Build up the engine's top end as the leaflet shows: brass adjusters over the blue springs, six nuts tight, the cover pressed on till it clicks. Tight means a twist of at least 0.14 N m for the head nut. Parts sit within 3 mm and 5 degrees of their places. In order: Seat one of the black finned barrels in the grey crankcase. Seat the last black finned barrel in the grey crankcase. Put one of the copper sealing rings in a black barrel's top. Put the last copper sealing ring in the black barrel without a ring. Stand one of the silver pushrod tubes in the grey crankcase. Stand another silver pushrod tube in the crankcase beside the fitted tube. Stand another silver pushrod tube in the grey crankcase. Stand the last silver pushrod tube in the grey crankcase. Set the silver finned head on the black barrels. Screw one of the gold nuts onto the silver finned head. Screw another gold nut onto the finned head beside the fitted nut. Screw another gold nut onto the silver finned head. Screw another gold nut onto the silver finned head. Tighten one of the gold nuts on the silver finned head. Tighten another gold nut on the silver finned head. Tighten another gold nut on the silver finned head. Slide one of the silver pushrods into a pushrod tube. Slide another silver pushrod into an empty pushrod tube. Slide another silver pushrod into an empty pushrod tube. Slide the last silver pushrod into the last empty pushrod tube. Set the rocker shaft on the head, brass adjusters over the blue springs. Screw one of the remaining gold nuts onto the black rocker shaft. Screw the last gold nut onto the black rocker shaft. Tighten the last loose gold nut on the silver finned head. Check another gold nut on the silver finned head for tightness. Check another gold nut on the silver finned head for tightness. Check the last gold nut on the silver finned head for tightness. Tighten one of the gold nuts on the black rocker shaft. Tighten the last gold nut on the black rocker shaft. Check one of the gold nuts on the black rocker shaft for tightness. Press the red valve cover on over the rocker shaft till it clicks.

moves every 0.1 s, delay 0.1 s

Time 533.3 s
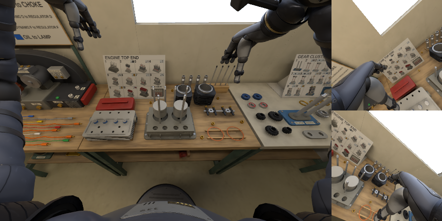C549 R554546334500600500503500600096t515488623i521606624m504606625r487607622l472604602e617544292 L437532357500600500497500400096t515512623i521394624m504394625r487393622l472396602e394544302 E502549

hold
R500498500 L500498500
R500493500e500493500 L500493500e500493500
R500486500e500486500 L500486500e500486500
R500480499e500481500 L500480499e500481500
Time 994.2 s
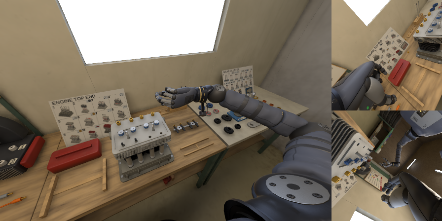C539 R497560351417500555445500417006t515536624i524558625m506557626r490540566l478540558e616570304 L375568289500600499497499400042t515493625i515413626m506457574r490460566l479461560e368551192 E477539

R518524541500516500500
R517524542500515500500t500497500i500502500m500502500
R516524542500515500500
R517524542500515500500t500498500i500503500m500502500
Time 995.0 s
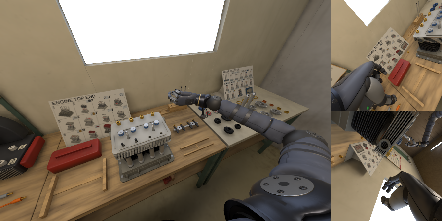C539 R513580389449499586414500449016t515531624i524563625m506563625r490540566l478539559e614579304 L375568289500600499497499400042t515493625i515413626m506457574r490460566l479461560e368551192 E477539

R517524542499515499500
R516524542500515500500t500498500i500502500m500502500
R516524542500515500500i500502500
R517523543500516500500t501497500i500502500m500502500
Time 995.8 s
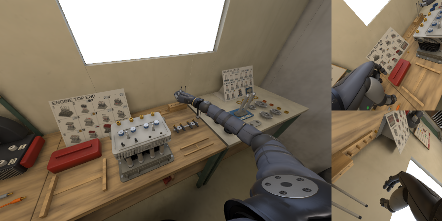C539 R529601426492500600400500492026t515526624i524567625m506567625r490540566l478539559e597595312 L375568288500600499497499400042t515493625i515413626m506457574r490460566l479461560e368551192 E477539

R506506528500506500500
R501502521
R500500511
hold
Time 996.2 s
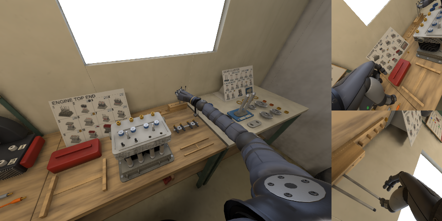C539 R532605439501500600400500501027t515526624i524568625m506568625r490540566l478539559e586597317 L375568288500600499497499400042t515493625i515413626m506457574r490460566l479461560e368551192 E477539

R500499500
hold
hold
hold
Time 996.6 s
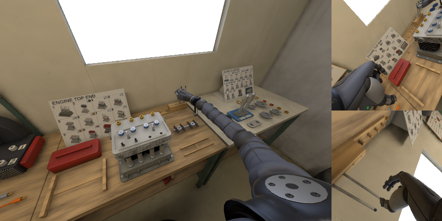C539 R532605440501500600400500501027t515526624i524568625m506568625r490540566l478539559e586597318 L375568288500600499497499400042t515493625i515413626m506457574r490460566l479461560e368551192 E477539

hold
R501500507
R501500514
R501500516
R501500516
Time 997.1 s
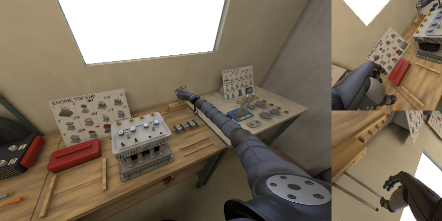C539 R532605443501500600400500501027t515526624i524568625m506568625r490540566l478539559e582596320 L375568289500600499497499400042t515493625i515413626m506457574r490460566l479461560e368551192 E477539

R502499516
R501499515
R501500509
hold
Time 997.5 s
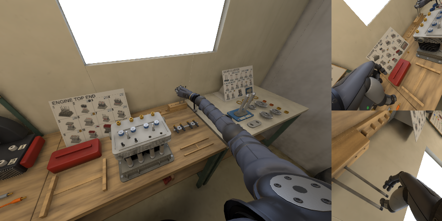C539 R533605450501500600400500501027t515526624i524568625m506568625r490540566l478539559e575593325 L375568289500600499497499400042t515493625i515413626m506457574r490460566l479461560e368551192 E477539

hold
Rt500504500i500496500m500495500
Rt500505500i500495500
Rt500505500i500495500m500494500
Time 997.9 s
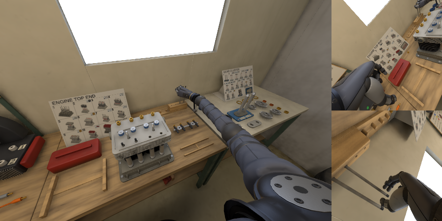C539 R533605450501500600400500501022t515528624i524565625m506565626r490540566l478539559e574593326 L375568289500600499497499400042t515493625i515413626m506457574r490460566l479461560e368551192 E477539

Rt500504500i500495500m500494500
Rt500504500i500495500m500494500
Rt500504500i500495500m500494500
Rt500504500i500495500m500494500
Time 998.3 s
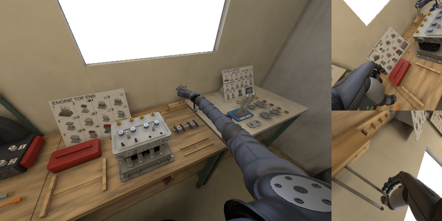C539 R533605450501500600400500501010t515533624i524559625m506558626r490540566l478539559e574593325 L375568288500600499497499400042t515493625i515413626m506457574r490460566l479461560e368551192 E477539

Rt500504500i500495500m500494500
Rt499500500i500494500m500499499
Rt500504499i500498499m500497498l501500500
Rt501510497i499497498m499495497r500501499l501500499
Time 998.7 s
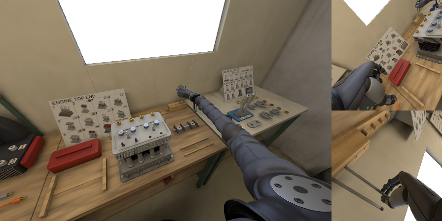C539 R533605450501500600400500501005t515534625i524554626m507555626r490540566l478539559e574593325 L375568289500600499497499400042t515493625i515413626m506457574r490460566l479461560e368551192 E477539

Rt501515495i498495497m499493497r500500497l501500497
Rt501516494i498494497
Ri498493498m500492497r500500497l501500497
Rt502514495r500500497
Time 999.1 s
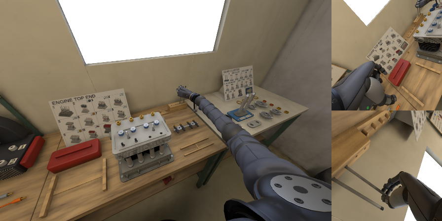C539 R533605450501500600400500501003t515537624i524555625m506554626r490540563l479539556e574593325 L375568288500600499497499400042t515493625i515413626m506457574r490460566l479461560e368551192 E477539

Ri499492497m499491496r500500497l500501498
Rr500500497l500500498
hold
Rt501514495i498493497r500501497l500501498
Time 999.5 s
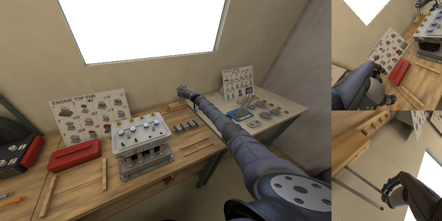C539 R533605450501500600400500501002t515537624i524554625m506554626r490540559l479540554e574593325 L375568289500600499497499400042t515493625i515413626m506457574r490460566l479461560e368551192 E477539

R500498500
R500490500
R500480501r499501499l500501499
R500475500
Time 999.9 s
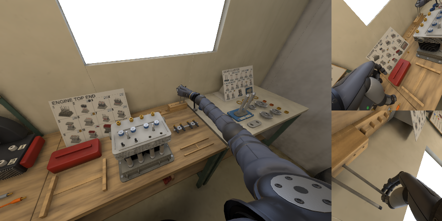C539 R533603450501500600400500501002t515536624i524554625m506554626r490541557l479541552e575592325 L375568288500600499497499400042t515493625i515413626m506457574r490460566l479461560e368551192 E477539

R500476500
R500486500r500502499
R500495500
hold
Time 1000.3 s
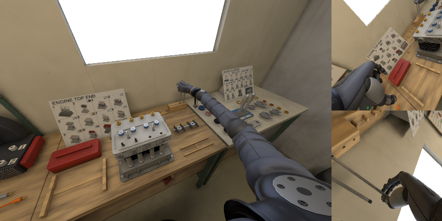C539 R533595450501500600400500501002t515536624i524554625m506554626r490542556l478542551e578588326 L375568289500600499497499400042t515493625i515413626m506457574r490460566l479461560e368551192 E477539

hold
hold
R500489500
R500478500
R500471499
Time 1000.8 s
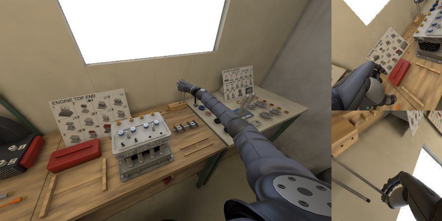C539 R533592450501500600400500501002t515536624i524554625m506553626r490543556l478542551e579587326 L375568288500600499497499400042t515493625i515413626m506457574r490460566l479461560e368551192 E477539

R499471496500499500500
R497470488500497500500
R494471478500494500500
R491471467500490500500
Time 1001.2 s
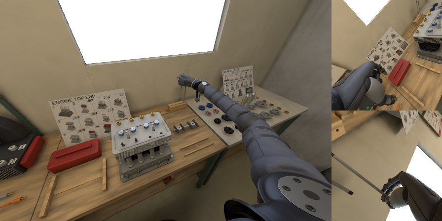C539 R532579447498500600400500498002t515536624i524554625m506553626r490543556l478542551e586579327 L375568288500600499497499400042t515493625i515413626m506457574r490460566l479461560e368551192 E477539

R489471459500488500500
R488470456500488500500
R487471455500487500500
R488471455500487500500
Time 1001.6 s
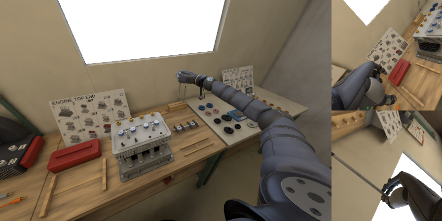C539 R526567429482500598402500482002t515536624i524554625m506553626r490543556l478542551e599570321 L375568289500600499497499400042t515493625i515413626m506457574r490460566l479461560e368551192 E477539

R489473455500487500500
R491474454500487501500
R492475452500486501500
R493477451500486500500
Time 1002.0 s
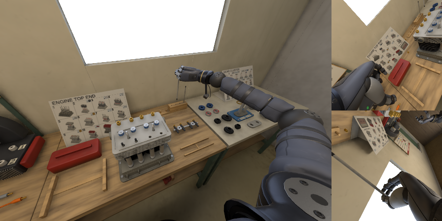C539 R522556409464500593407499464002t515536624i524554625m506553626r490543556l478542551e609564314 L375568288500600499497499400042t515493625i515413626m506457574r490460566l479461560e368551192 E477539

R495479450501486500500
R496480450501486500500
R496481450500486500500
R496481450500486500500
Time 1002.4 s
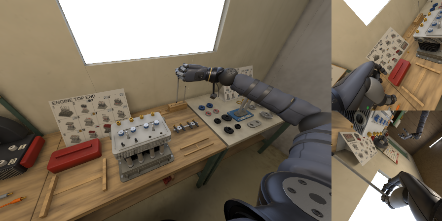C539 R519548387446500584416500446002t515536624i524554625m506553626r490543556l478542551e617560305 L375568289500600499497499400042t515493625i515413626m506457574r490460566l479461560e368551192 E477539

R496481450500485500500
R496481450501485500500
R495482450501486501500
R491484450500486501500
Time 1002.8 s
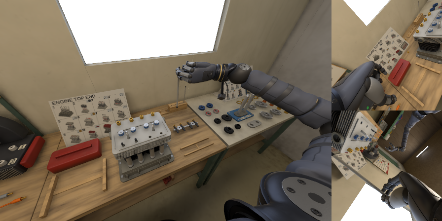C539 R517540365430500571429500430002t515536624i524554625m506553626r490543556l478542551e623556297 L375568289500600499497499400042t515493625i515413626m506457574r490460566l479461560e368551192 E477539

R486486451500485500500
R479489454500484500500
R473494457500485500500
R467499460500485501500
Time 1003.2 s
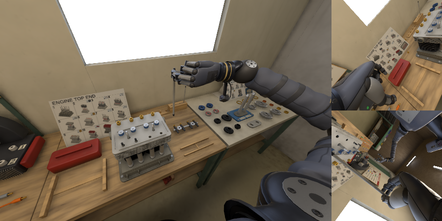C539 R509535344416501555445500416002t515536624i524554625m506553626r490543556l478542551e624555295 L375568289500600499497499400042t515493625i515413626m506457574r490460566l479461560e368551192 E477539

R463504464501485501500e483507527
R461511469500485500500e479508531
R462518475500487500500
R472522486500490500500
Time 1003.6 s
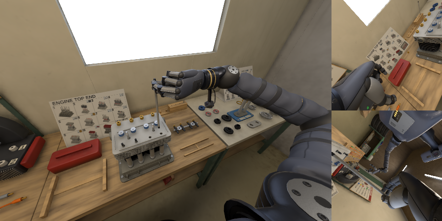C539 R493539328407500536464499407002t515536624i524554625m506553626r490543556l478542551e617558306 L375569289500600499497499400042t515493625i515413626m506457574r490460566l479461560e368551192 E477539

R484521495500494500500
R494514499
hold
hold
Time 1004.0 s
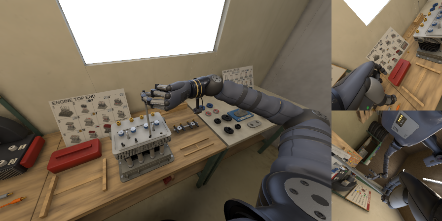C539 R486546325404500529471500404002t515536624i524554625m506553626r490543556l478542551e611563312 L375568288500600499497499400042t515493625i515413626m506457574r490460566l479461560e368551192 E477539

hold
hold
hold
R500500500
hold
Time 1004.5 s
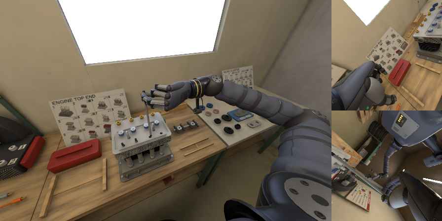C539 R486546325404500529471500404002t515536624i524554625m506553626r490543556l478542551e611563312 L375568289500600499497499400042t515493625i515413626m506457574r490460566l479461560e368551192 E477539

hold
R499505501503500502500
R499511501505500503500
R500513500
R500513500
